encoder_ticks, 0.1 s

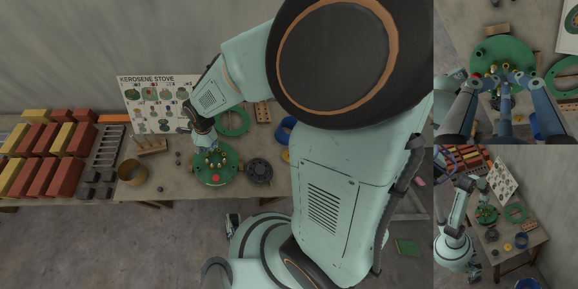R joints -37 22 119 -7 35 80, 324 255 164, 0 0 -100, 80 -61 0, 4, tips 0 -10 146, 10 5 146, -8 5 146. Torso joints 294. Base. Head 0 62. Camera 35 210 747, 46 0 -89, 0 -100 0
1623,2293,3400,1967,2445,2962,4,0,-10,146,10,5,146,-8,5,146,294,0,0,2048,2049,2757

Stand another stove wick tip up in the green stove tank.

1624,2301,3402,1971,2434,2959,0,0,0,141,-4,-2,139,5,-2,138,294,0,0,2048,2047,2755
